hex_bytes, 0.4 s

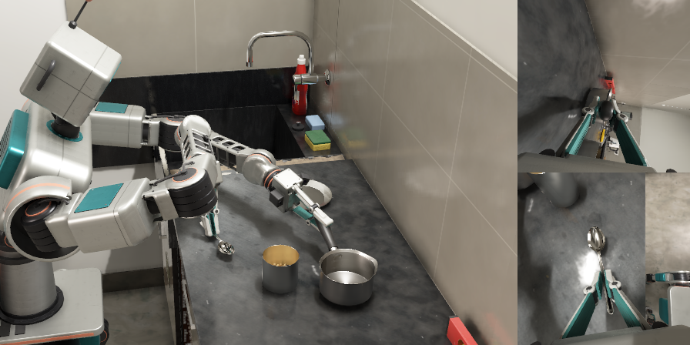R -110 1131 1678, 20 91 -37, -88 0 -47, 8. L 185 1068 1611, 65 24 -72, 7 -96 -26, 21. Camera 2001, 1 49 87, 100 -1 0

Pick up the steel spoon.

8B87FB681800800800FF58329C37927DC7FC7EFFFF
